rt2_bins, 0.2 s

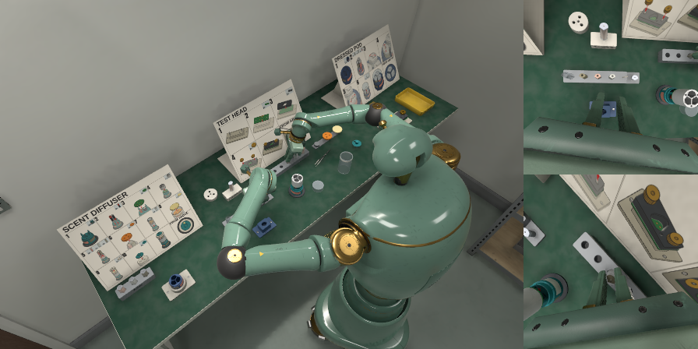R 595 -9 906, 14 26 -96, 86 -51 -1, 14. L 465 263 1004, 34 -7 -94, -21 -98 0, 24. Base. Camera -145 656 2090, 50 -35 -79, -63 -78 -6

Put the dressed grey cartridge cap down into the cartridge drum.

0 128 128 128 128 128 128 237 128 128 128 128 128 128 200 128 128 128
